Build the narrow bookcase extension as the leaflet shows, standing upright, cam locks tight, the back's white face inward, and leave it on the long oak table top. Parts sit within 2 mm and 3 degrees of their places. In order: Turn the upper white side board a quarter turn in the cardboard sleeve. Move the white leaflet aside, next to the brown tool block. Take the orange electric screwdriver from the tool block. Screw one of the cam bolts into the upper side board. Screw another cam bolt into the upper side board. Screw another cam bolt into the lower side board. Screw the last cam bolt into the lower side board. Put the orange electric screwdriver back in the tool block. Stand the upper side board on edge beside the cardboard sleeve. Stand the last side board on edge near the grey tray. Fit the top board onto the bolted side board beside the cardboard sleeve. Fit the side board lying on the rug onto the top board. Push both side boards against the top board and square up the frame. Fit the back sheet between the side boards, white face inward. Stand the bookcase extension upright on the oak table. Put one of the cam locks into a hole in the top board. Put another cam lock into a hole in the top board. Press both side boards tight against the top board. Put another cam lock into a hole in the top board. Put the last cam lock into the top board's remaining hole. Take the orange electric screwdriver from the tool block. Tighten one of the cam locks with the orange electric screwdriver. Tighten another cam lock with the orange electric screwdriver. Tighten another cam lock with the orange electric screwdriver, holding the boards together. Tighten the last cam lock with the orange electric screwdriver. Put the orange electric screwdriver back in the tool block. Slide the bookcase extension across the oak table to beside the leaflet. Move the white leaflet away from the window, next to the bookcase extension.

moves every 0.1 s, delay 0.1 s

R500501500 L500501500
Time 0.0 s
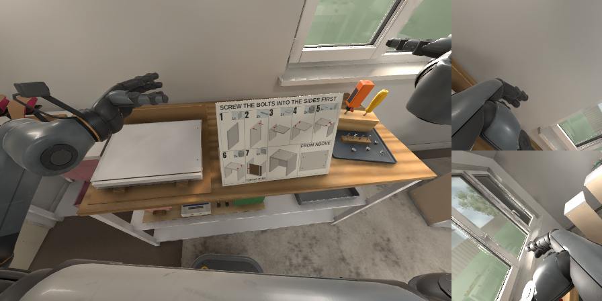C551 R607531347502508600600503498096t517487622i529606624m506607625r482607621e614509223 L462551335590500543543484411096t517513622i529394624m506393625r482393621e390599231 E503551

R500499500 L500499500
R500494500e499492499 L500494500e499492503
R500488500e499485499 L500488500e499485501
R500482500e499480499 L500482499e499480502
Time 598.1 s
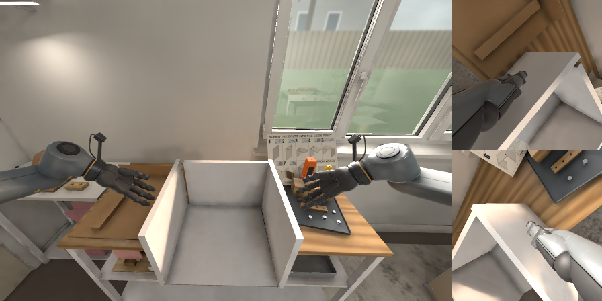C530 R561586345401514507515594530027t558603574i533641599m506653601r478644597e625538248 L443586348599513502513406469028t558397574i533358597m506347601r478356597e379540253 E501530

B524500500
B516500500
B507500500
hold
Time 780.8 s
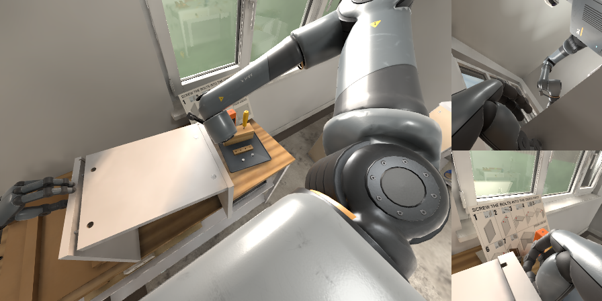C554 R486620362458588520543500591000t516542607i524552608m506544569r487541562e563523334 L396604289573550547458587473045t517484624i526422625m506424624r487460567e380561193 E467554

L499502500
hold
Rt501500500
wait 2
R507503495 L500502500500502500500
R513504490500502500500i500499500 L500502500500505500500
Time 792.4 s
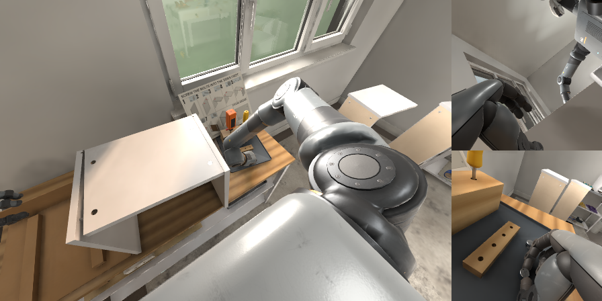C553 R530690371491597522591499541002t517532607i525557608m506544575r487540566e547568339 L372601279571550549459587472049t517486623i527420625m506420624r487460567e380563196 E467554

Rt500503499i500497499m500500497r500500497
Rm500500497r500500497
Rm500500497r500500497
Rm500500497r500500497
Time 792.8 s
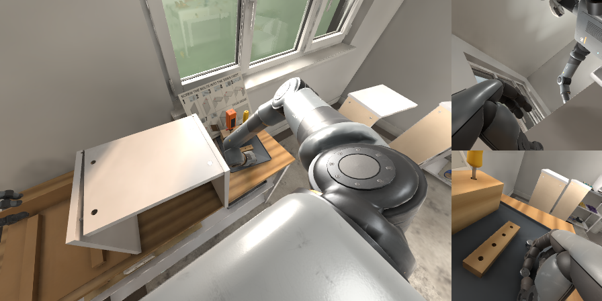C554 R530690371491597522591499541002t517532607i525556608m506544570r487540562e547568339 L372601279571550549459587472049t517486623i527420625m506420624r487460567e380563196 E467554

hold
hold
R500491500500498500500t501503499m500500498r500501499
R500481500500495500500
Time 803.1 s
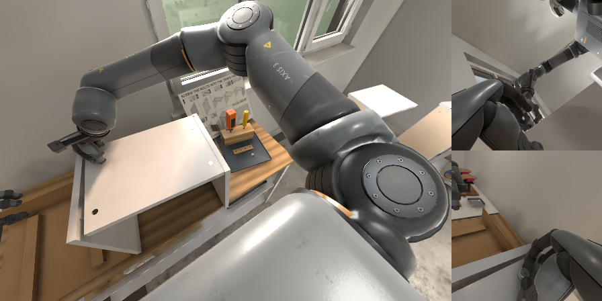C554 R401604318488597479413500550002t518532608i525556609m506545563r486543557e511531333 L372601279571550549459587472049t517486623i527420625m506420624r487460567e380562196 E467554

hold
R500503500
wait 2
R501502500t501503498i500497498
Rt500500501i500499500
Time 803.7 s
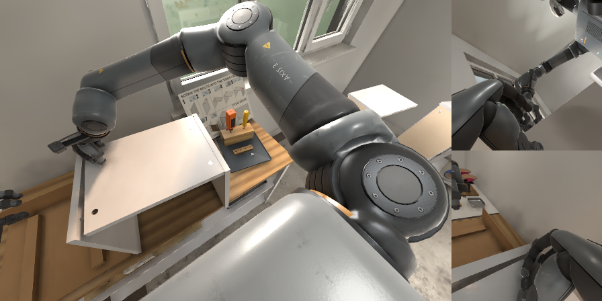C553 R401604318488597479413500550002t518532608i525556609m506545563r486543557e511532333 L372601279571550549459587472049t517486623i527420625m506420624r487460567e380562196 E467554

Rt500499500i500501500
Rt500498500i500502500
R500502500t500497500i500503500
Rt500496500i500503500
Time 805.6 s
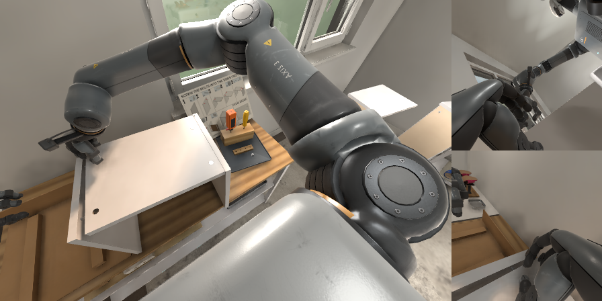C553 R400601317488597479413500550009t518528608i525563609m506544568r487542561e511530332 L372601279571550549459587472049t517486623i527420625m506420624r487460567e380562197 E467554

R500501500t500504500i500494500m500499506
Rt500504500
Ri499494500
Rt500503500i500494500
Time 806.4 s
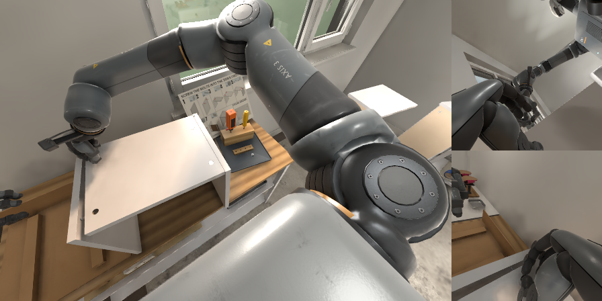C554 R400601317488597479413500550000t517535608i524551609m506544575r487540566e511530332 L372601279571550549459587472049t517486623i527420625m506420624r487460567e380562196 E467554

Rt500505500
Rt500504500
Rt500500499
Rt501502499i500497499m500500499r500500499
R500504500m500500497r500500497
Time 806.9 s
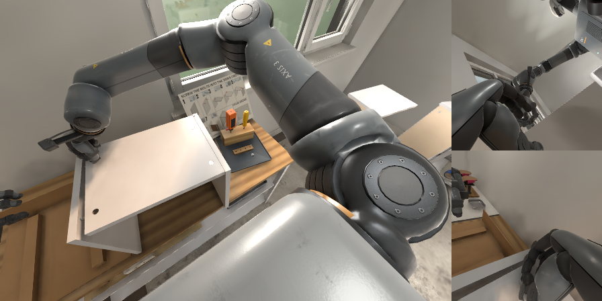C554 R400601317488597479413500550000t517539608i524551609m506544575r487540566e511530332 L372601279571550549459587472049t517486623i527420625m506420624r487460567e380562196 E467554

R500507500t501504498i500495498
R500508500t500502499i500498499m500500497r500500497
R500508500m500500497r500500498
R500508500m500500497r500501498
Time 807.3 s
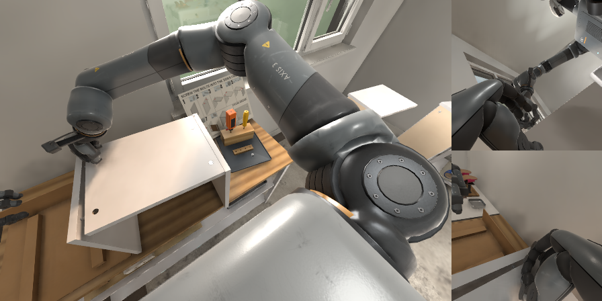C553 R400603317488597479413500550000t517539607i524550609m506544572r487540563e510531332 L372601279571550549459587472049t517486623i527420625m506420624r487460567e380562196 E467554

R500508500
Rt501503499i500497498
hold
Rt501505499i500495497m500500499r500500499
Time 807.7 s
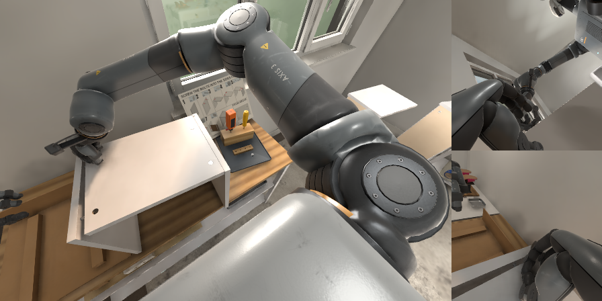C553 R400605317488597479413500550000t517539606i524550609m506544569r487541562e510532332 L371601279571550549459587472049t517486623i527420625m506420624r487460567e380562197 E467554

Rt501506498m500500497r500500497
R500504501
R501496501t501503499i500497498m500499500r500500501
R504487503500501500500t500500501i500502499m500500505r500499505
R516481507500504500500t500492501i501510500m500500506r500499506
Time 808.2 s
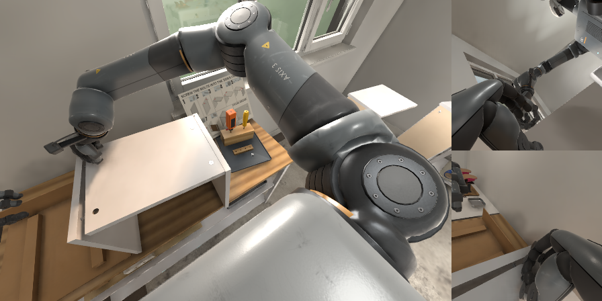C553 R401603317488597479413500550000t517540606i524550609m506543567r487541560e511531332 L372601279571550549459587472049t517486623i527420625m506420624r487460567e380562196 E467554

R530483512500506500500t500486502i502516500m500501506r500500506
R541489517500507500500t500487501i501514501m500501504r500500503e537478506
R547496520500507500500
R549501521500507500500
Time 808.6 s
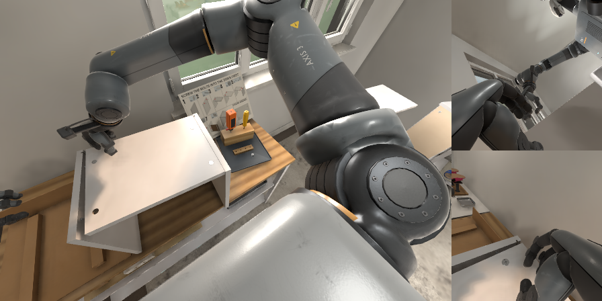C553 R414597323486597480418499558010t517528608i526565609m506544574r487540566e522524334 L372601279571550549459587472049t517486623i527420625m506420624r487460567e380562197 E467554

R549502522500506500500i500501500
R549502522500506499500
R550503521500506499500e548494497
R551503521500506499500
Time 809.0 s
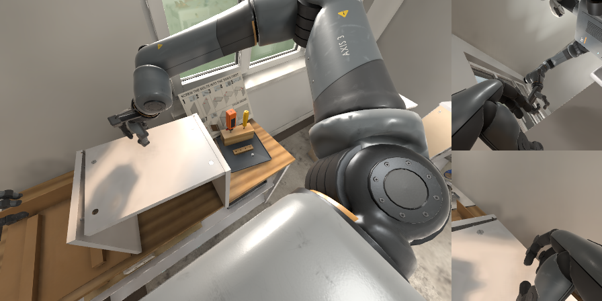C554 R436597332483597482424499565013t517526608i526567609m506544575r487540566e542520336 L372601279571550549459587472049t517486623i527420625m506420624r487460567e380562196 E467554

R550502522500506499500
R549503522500506499500
R549503522500507500500
R549502522500507500500
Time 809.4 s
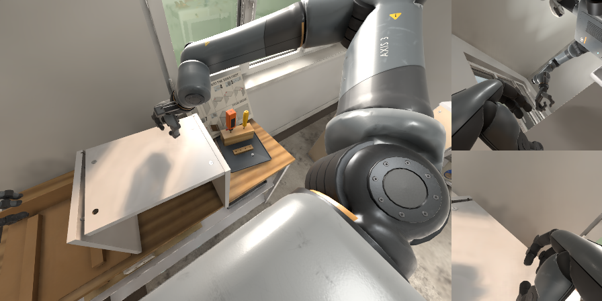C554 R458597342482597484431499572013t517526608i526567609m506544575r487540566e564521333 L372601279571550549459587472049t517486623i527420625m506420624r487460567e380562196 E467554

R549502521499506499500
R549502521499506499500
R548502521500506500500
R548502521500506500500
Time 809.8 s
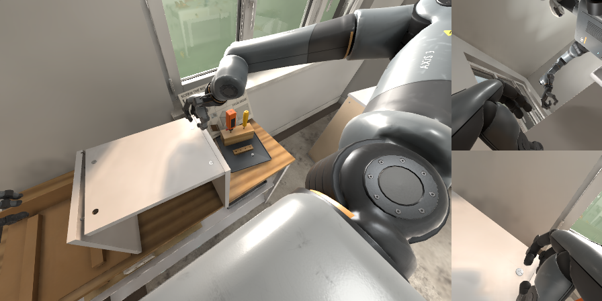C554 R479598351480597485438499579013t517526608i526567609m506544575r487540566e584524323 L372601279571550549459587472049t517486623i527420625m506420624r487460567e380562196 E467554

R548501521500506499500
R547501521500507499500
R547503521500507500500
R547508521500508500500
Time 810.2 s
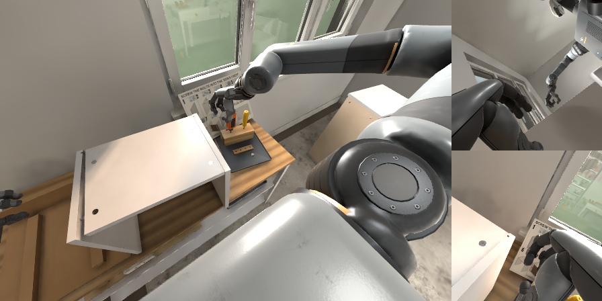C554 R501598360479597488447499585013t517526608i526567609m506544575r487540566e599528310 L372601279571550549459587472049t517486623i527420625m506420624r487460567e380562196 E467554

R546513521500509500500e517509475
R544520520499510500500e513508480
R540526518500511500500
R537535515500513499500
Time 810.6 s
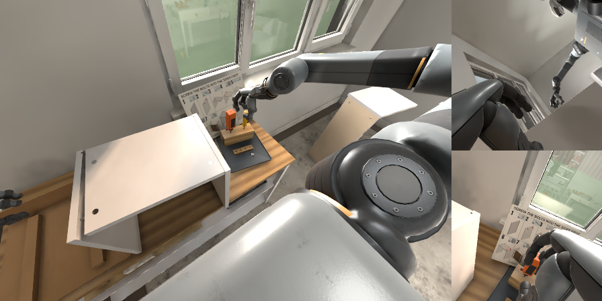C553 R521604369477597490459500591013t517526608i526567609m506544575r487540566e606531299 L372601279571550549459587472049t517486623i527420625m506420624r487460567e380562196 E467554

R531540514500514500500
R526545511500514500500
R521548509500514500500
R516550507500514499500
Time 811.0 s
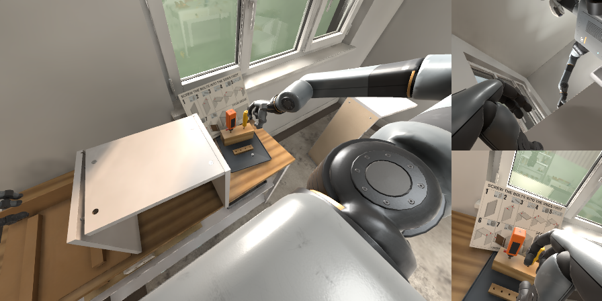C553 R534622374476597495478500598013t517526608i526567609m506544575r487540566e605531300 L372601279571550549459587472049t517486623i527420625m506420624r487460567e380562196 E467554

R514550506500514499500
R513550506501514500500
R512551505501515500500
R510551505501515500500
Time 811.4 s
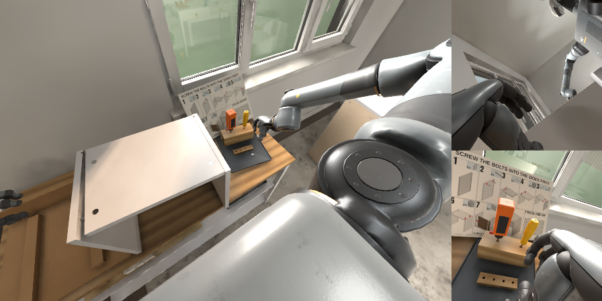C554 R541644377475597499498500600013t517526608i526567609m506544575r487540566e598532313 L372601279571550549459586472049t517486623i527420625m506420624r487460567e380562196 E467554

R510552505501515500500
R511551505501514499500
R510548505501513499500e491537513
R506543503501511500500e501541502 Le500498499
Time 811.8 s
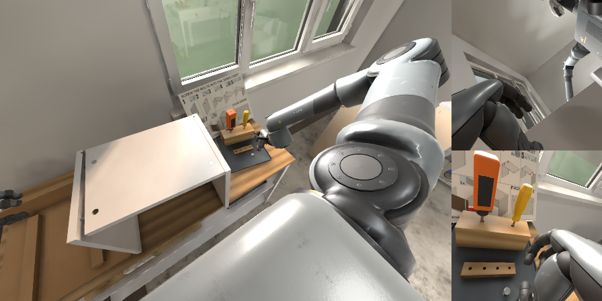C554 R545666379476597504518500598013t517526608i526567609m506544575r487540566e588542325 L372601279571550549459586472049t517486623i527420625m506420624r487460567e380562196 E467554

R505539501500509500500e505541495
R502530501500506500500e507534492
R501521500501504500500e508526490
R500512500501503500500e506513493
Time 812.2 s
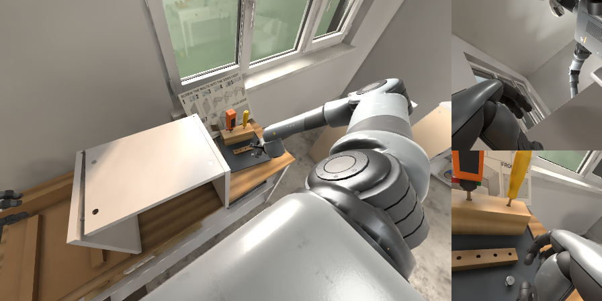C554 R547681380477597507530500595013t517526608i526567609m506544575r487540566e589560325 L372601279571550549459586472049t517486623i527420625m506420624r487460567e380562196 E467554

R500505500e503503497
hold
hold
hold
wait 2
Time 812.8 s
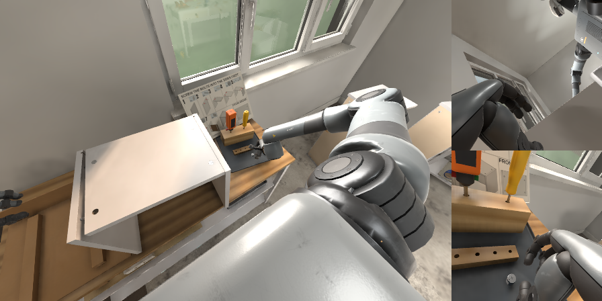C554 R547682380477597508531500595013t517526608i526567609m506544575r487540566e590564323 L372601279571550549459587472049t517486623i527420625m506420624r487460567e380562196 E467554

hold
R500501499
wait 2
R496507502
R492512504e497511500
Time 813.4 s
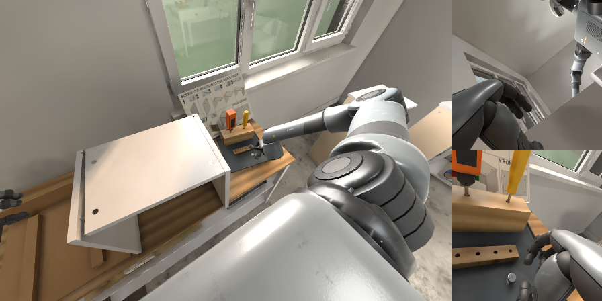C554 R547682379477597508531500595013t517526608i526567609m506544575r487540566e590564323 L372601279571550549459587472049t517486623i527420625m506420624r487460567e380562196 E467554

R491514504e498517497
R494513503i500499500e502517493
R496512502e505518489
R500511501e508518486
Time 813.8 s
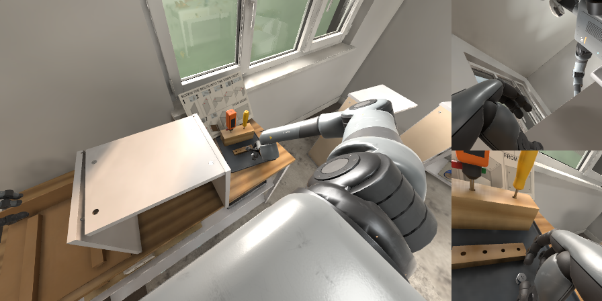C554 R544688381477597508531500595013t517526608i526567609m506544575r487540566e589572322 L372601279571550549459587472049t517486623i527420625m506420624r487460567e380562196 E467554

Re506511490
Rt500505499i499496500
hold
R501508499
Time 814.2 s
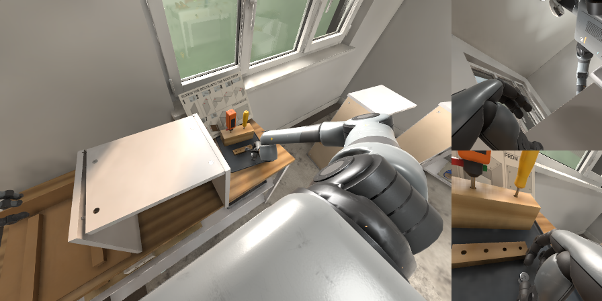C553 R544689382477597509531498595012t517526608i526565608m506544575r487540566e591577319 L372601279571550549459587472049t517486623i527420625m506420624r487460567e380562197 E467554

Ri499496501
Rt500501500
Rt500501500i499497501
Rt500502500i499495500
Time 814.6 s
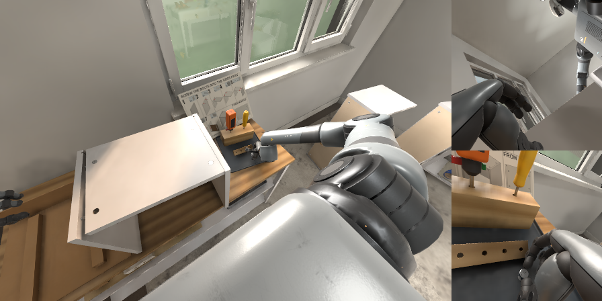C553 R544690381477597509531499595005t517531607i525560609m506544575r487540566e591577318 L372601279571550549459587472049t517486623i527420625m506420624r487460567e380562197 E467554

Rt500503501i499495500
Rt500499500i500499500
Rt501502499i500499498
Rt501504498i500497497m500500497r500500497
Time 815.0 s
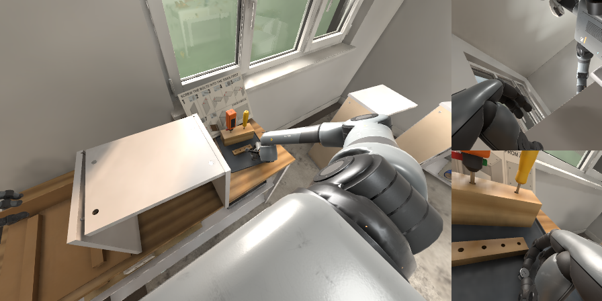C553 R544690381477597508531500595002t517532608i525557610m506544575r487540566e591577318 L372601279571550549459587472049t517486623i527420625m506420624r487460567e380562196 E467554

R500501501t501505497i500496497
Rt501506498i500495498m500500497r500500497
Rm500500497r500500497
Rm500500497r500500497
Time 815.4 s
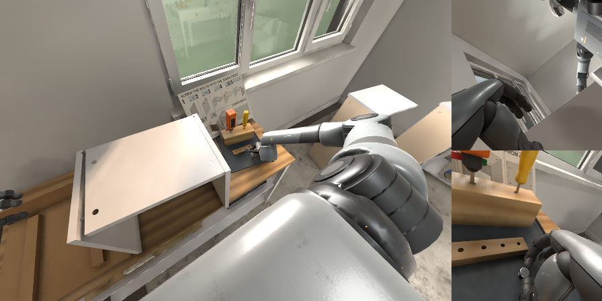C554 R544690381477597508531500595001t517533607i525556608m506544572r487540564e591577318 L372601279571550549459587472049t517486623i527420625m506420624r487460567e380562196 E467554

Rt501504499i500497499m500500497r500500497
Rt500503500i500497500m500500497r500500497
R500498500t499501502i500499502m500499506r500500506
R500493500t499502502
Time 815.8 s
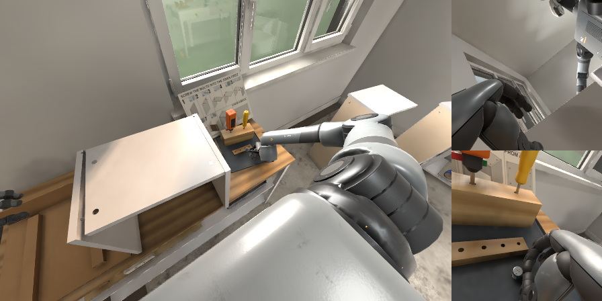C553 R544690381477597508531500595000t518538605i524551606m506544568r487540560e591577318 L372601279571550549459587472049t517486623i527420625m506420624r487460567e380562196 E467554

R500494500t500503502i500499502
Rt500504501
Rt501502499i500497499m500501500r500500499
Rt501502498m500500498r500500498
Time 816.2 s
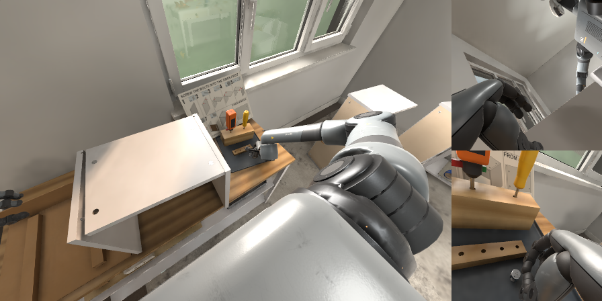C553 R544688381477597508531500595000t517540609i524551610m506543575r487540567e592575318 L372601279571550549459587472049t517486623i527420625m506420624r487460567e380562197 E467554

R500498500t500500498i500499498
R500494500t500494500i501508500m500500499r500501500
R500493500t500488501i502515500m500500501r500500501
R501493500t500487500i501515500m500500502r500500502
R500493500
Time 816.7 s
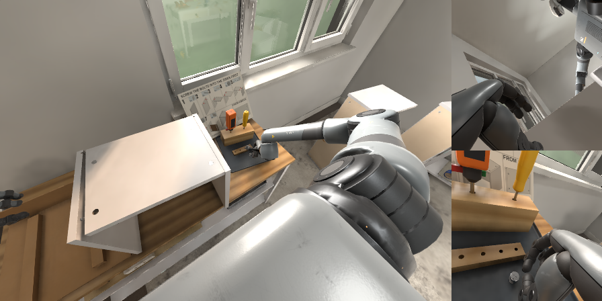C553 R544686381477597508531500595000t517535608i525557609m506544573r487541565e593574318 L372601279571550549459587472049t517486623i527420625m506420624r487460567e380562196 E467554

R500494500
R500496500
hold
hold
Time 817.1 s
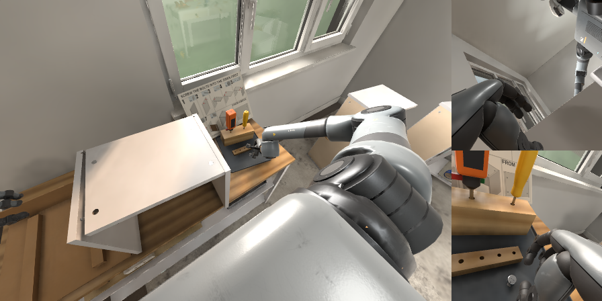C554 R544683381477597508531500595013t517526607i526567609m506543575r487540567e594571318 L372601279571550549459587472049t517486623i527420625m506420624r487460567e380562196 E467554

hold
R500502499500505500500
R500502498500511500500
R499503498500513500500
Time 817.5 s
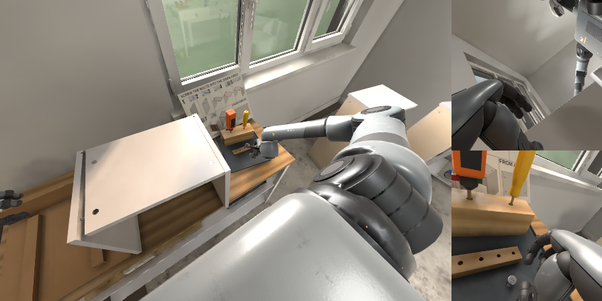C554 R544683381477597509536500593013t517526607i526567609m506543575r487540567e593572318 L372601279571550549459587472049t517486623i527420625m506420624r487460567e380562196 E467554

R499503498500514500500
R499503498499515500500
R499503497499515500500
R499502498500513499500
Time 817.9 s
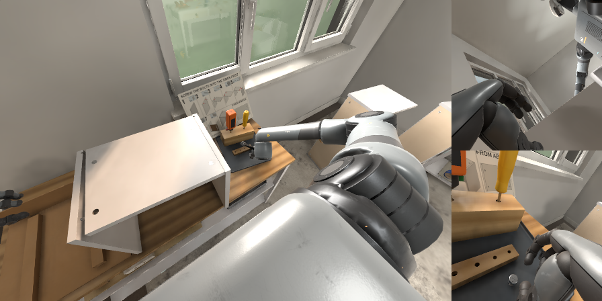C554 R543683380479597513556500583013t517526607i526567609m506543575r487540567e592575318 L372601279571550549459587472049t517486623i527420625m506420624r487460567e380562196 E467554

R499502498500510499500
R500501499500506500500
R500501500
hold
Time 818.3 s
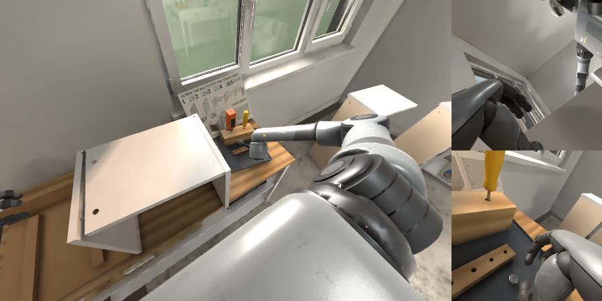C554 R543684379482597516566500575013t517526607i526567609m506543575r487540567e590578318 L372601279571550549459587472049t517486623i527420625m506420624r487460567e380562196 E467554

hold
R497506503
R494511506
R494512506
R496512504
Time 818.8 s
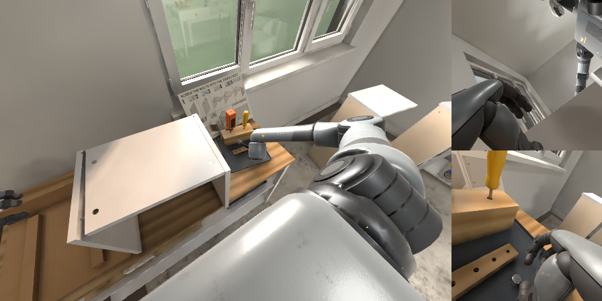C553 R542686381482597516566500575013t517526607i526567609m506543575r487540567e588580319 L372601279571550549459587472049t517486623i527420625m506420624r487460567e380562197 E467554

R498512502t500502500i500498500m500500499r500500499
R500510500t500501500i500499500m500501500r500499500
R500506500t500502500i500498500m500500499r500500499
R500503500t500500501i500500501m500500501r500500501
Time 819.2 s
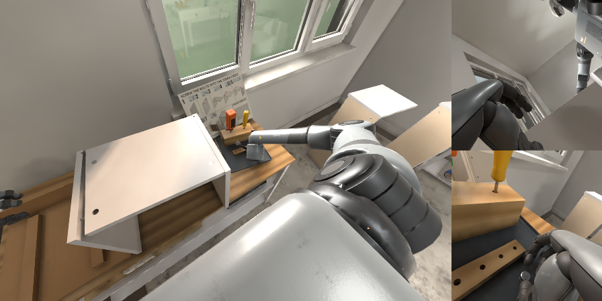C554 R541690382482597516566500576012t517527607i526566609m506544575r487540566e586584319 L372601279571550549459587472049t517486623i527420625m506420624r487460567e380562196 E467554

Rt500499500
Rt500501500i500498500
Rt500504500i499494500
hold
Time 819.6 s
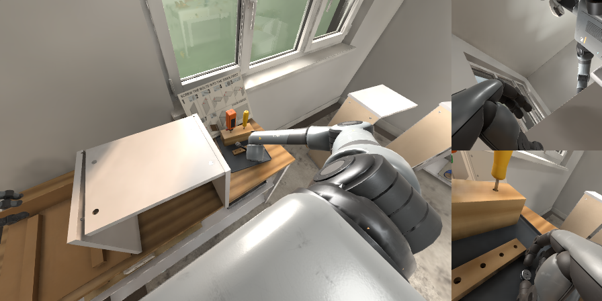C554 R541691382482597516566500576011t517527608i526565609m506544575r487540567e585584319 L372601279571550549459587472049t517486623i527420625m506420624r487460567e380562196 E467554

Rt500504500i499495500
Ri499494500
Ri499494500
Rt500498499i500499499r500500499
